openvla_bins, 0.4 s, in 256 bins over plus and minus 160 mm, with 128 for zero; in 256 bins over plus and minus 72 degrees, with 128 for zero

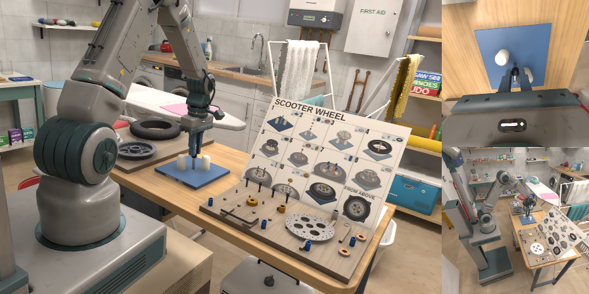R -85 13 1085, -11 93 35, -58 22 -78, 17. Base. Camera 482, 10 -93 -35

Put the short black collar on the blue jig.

124 155 138 128 128 128 0 128 128 128
